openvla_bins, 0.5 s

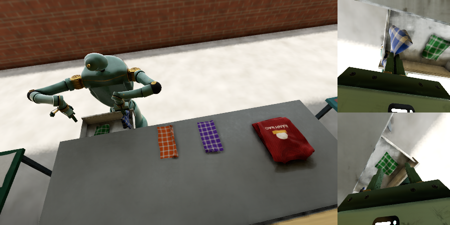R -750 49 1286, 3 62 78, -85 -39 34, 59. L -371 14 1388, 4 62 78, -99 15 -7, 4. Base. Camera 1955, -4 -62 -78

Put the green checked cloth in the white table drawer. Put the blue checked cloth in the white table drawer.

128 128 128 128 128 128 138 128 142 146 128 128 128 12 128 128 128
